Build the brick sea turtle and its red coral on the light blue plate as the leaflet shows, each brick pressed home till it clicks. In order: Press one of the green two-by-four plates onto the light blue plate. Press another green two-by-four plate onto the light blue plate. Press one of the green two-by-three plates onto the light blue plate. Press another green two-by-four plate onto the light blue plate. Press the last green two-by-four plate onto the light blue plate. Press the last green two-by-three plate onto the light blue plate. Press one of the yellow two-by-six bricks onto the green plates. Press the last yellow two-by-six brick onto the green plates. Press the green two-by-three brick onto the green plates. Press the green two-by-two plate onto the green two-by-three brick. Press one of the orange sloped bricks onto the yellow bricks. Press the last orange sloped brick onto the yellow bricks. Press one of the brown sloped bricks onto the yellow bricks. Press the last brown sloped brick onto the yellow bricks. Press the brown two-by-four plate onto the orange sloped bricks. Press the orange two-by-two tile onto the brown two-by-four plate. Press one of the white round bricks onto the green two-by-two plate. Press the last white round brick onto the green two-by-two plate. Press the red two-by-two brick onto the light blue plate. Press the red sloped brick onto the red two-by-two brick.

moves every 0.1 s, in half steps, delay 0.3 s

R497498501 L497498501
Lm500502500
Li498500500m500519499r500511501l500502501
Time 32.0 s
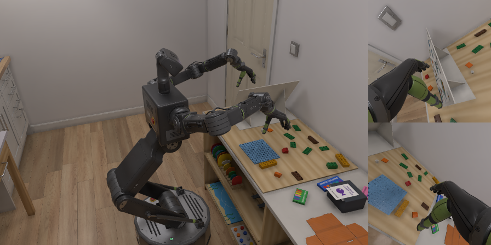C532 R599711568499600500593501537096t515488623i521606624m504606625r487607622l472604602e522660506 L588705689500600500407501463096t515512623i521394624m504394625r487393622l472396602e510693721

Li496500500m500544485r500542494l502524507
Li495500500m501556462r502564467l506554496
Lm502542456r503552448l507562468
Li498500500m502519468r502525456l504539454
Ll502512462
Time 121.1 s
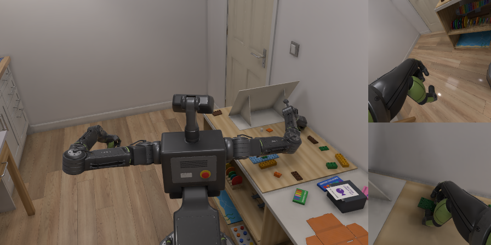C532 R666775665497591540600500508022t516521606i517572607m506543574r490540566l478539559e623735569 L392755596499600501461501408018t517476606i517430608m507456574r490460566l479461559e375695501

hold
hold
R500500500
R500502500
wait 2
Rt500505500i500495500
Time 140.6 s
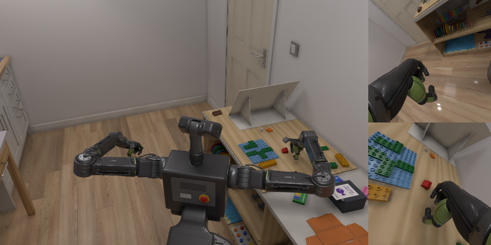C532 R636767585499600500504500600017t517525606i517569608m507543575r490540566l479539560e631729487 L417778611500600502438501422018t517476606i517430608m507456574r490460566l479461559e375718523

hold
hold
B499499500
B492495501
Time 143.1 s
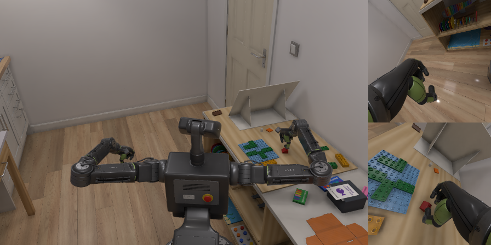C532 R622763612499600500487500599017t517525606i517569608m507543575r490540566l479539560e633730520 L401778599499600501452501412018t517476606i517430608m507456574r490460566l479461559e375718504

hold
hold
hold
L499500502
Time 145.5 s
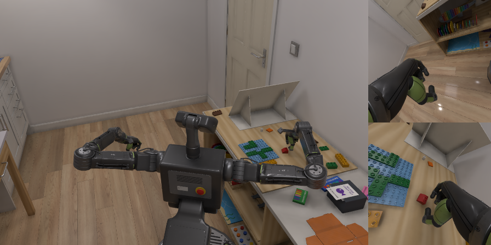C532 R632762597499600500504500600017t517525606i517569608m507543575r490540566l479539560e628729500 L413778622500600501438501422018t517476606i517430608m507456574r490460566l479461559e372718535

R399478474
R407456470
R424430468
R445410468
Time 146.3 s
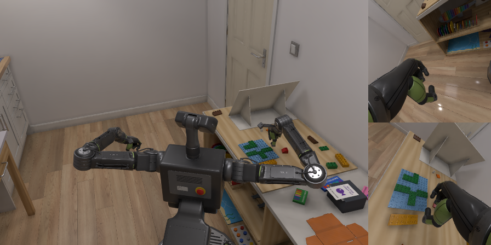C532 R602742585500600500504500600017t517525606i517569608m507543575r490540566l479539560e626726497 L413778622500600502438501422018t517476606i517430608m507456574r490460566l479461559e372718535

R482444483500498500500e477442475
R484458486
R490476492
hold
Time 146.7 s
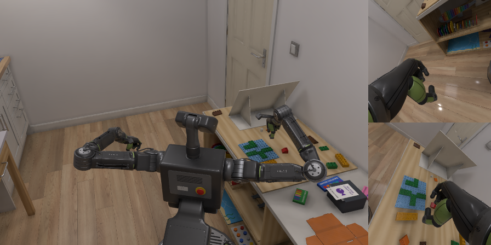C532 R598728580499600500504500600017t517525606i517569608m507543575r490540566l479539560e624717496 L413778622500600501438501422018t517476606i517430608m507456574r490460566l479461559e372718535

hold
hold
hold
hold
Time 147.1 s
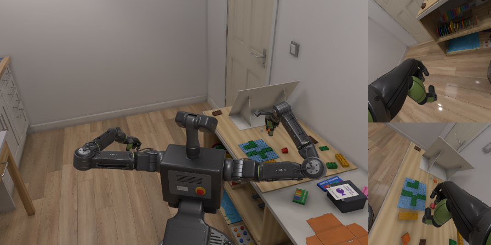C532 R597725579499600500504500600017t517525606i517569608m507543575r490540566l479539560e622715495 L413778622500600501438501422018t517476606i517430608m507456574r490460566l479461559e372718535

R504498501
R510498501502502501500
R516496501
R523494502504502501500e503514497
R529494502506502502500e503518492
R535494502506500502500e504522495
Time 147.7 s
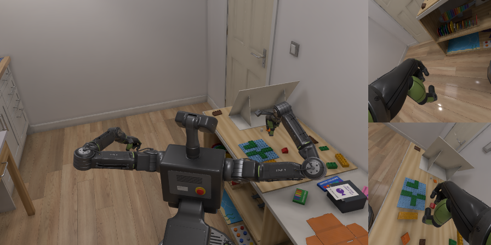C532 R598725579499600501505499600017t517525606i517569608m507543575r490540566l479539560e623716495 L413778622500600501438501422018t517476606i517430608m507456574r490460566l479461559e372718535

R542494502506500502500e505524498
R548496502506502502500e506526500
R550496502506502502500
R552500503506500502500
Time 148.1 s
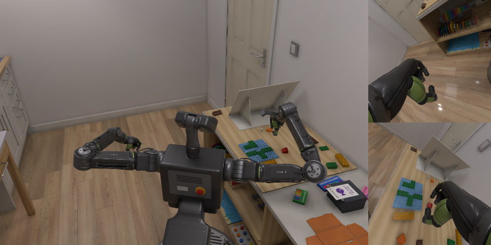C532 R604723579497600505505495600017t517525606i517569608m507543575r490540566l479539560e624721494 L413778622500600501438501422018t517476606i517430608m507456574r490460566l479461559e372718535

R554502504506498500500e509534510
R555504506504498499500e511534517
R556506511504498499500e512528521
R552508514503496499500e511526523
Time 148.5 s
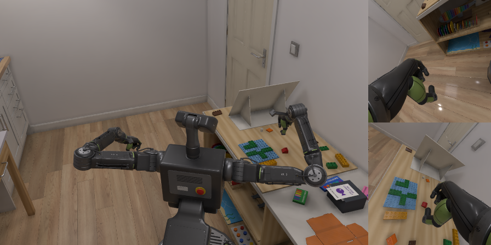C532 R615723579495599510506491599017t517525606i517569608m507543575r490540566l479539560e626728495 L413778622500600502438501422018t517476606i517430608m507456574r490460566l479461559e372718535

R549508517501496496500e512520525
R547508518499494496500e513516530
R544506519500494494500e509510529
R541506523498492493500
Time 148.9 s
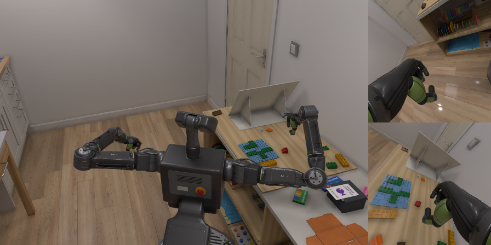C532 R626724582495599513503487599017t517525606i517569608m507543575r490540566l479539560e628733500 L413778622500600501438501422018t517476606i517430608m507456574r490460566l479461559e372718535

R536504523496492492500
R535500523497492490500e505498534
R533496522496494488500e504488525 Le502494501
R530492519496494488500e503484522 Le502496501
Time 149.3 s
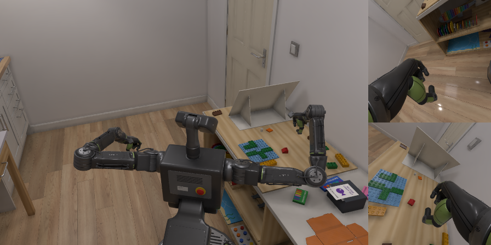C532 R636726586498599512497488599017t517525606i517569608m507543575r490540566l479539560e630736508 L413778622500600502438501422018t517476606i517430608m507456574r490460566l479461559e372718535

R530490517494494485500e501484528
R529486514494496485500e501480528
R525486513494496487500e499478521
R520486509496496488500e499480515
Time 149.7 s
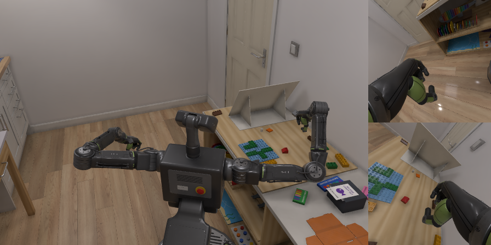C532 R643725589505599509491491599017t517525606i517569608m507543575r490540566l479539560e631733514 L413778622500600502438501422018t517476606i517430608m507456574r490460566l479461559e372717535

R520486505496498488500e499482510
R518486502495500490500e499484510
R514488503496500492500e499484508
R509490503496498494500e498488506
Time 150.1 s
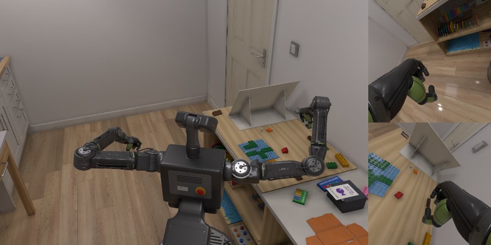C532 R648722591514599506487496599017t517525606i517569608m507543575r490540566l479539560e631729518 L413778622500600502438501422018t517476606i517430608m507456574r490460566l479461559e372718535

R508492501498500495500
hold
R501498503
hold
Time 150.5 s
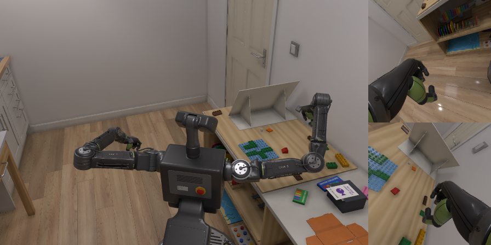C532 R651720591520598503487500599017t517525606i517569608m507543575r490540566l479539560e631726519 L413778622500600502438501422018t517476606i517430608m507456574r490460566l479461559e372717535

hold
hold
R533492516t500496500i500504500
R569486528t499495500i499504500
R584490538498500499500
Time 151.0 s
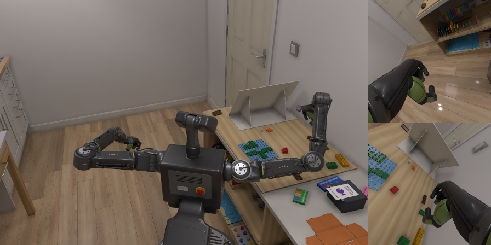C532 R652720591520598503487500599017t517525606i517569608m507543575r490540566l479539560e631726519 L413778622500600502438501422018t517476606i517430608m507456574r490460566l479461559e372717535

R586498538e486452559
R583506535i500501500
R577526529
R571550529499500497500
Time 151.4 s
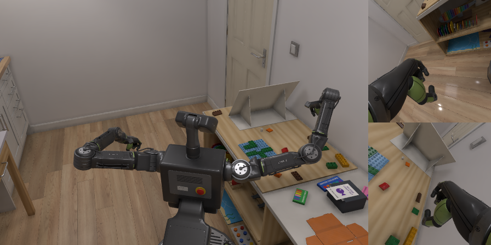C532 R668718598520598502487500599024t516520606i516573608m507543575r490540566l479539560e629718530 L413778622500600501438501422018t517476606i517430608m507456574r490460566l479461559e372717535

R561576525
R548602521
R536620512
R525626507501500498500
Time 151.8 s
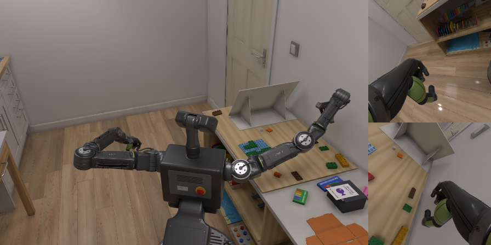C532 R683728604520598502487500599024t516520606i516574608m507543575r490540566l479539560e626714543 L413778622500600501438501422018t517476606i517430608m507456574r490460566l479461559e372717535

R515622505
R508612503e514552460
R502592501e511532468
R500566500
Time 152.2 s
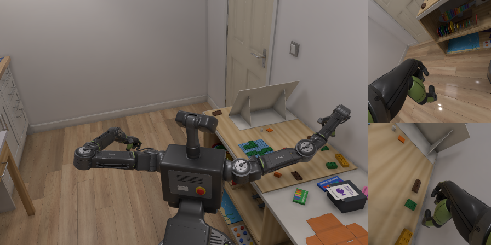C532 R689754606521598502487501599024t516520606i516574608m507543575r490540566l479539560e630729537 L413778622500600502438501422018t517476606i517430608m507456574r490460566l479461559e372717535

R499536502
R499514502
R499500502
hold
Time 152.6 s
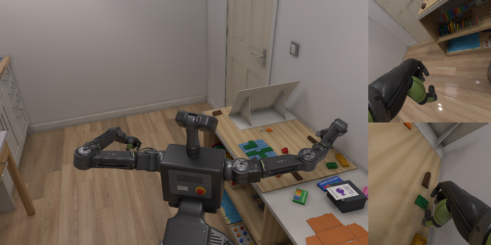C532 R689769606521598502487500599024t516520606i516574608m507543575r490540566l479539560e631734532 L413778622500600502438501422018t517476606i517430608m507456574r490460566l479461559e372717535

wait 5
R495516507500498500500
R494532513500496500500
R497534509
R498524506
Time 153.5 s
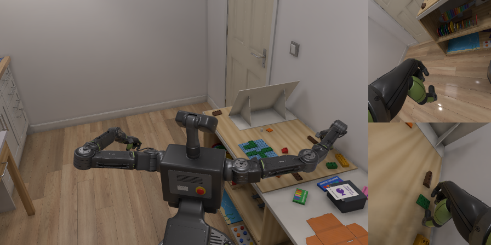C532 R689770606521598503487500599024t516520606i516574608m507543575r490540566l479539560e631735532 L413778622500600501438501422018t517476606i517430608m507456574r490460566l479461559e372717535

R499512502
hold
hold
Rt501504500i501495500
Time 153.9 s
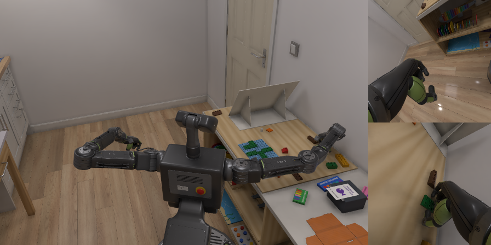C532 R688776607520598503485500599024t516520606i516574608m507543575r490540566l479539560e632737532 L413778622500600501438501422018t517476606i517430608m507456574r490460566l479461559e372717535

hold
hold
Rt500503500i500495500
Ri500495500
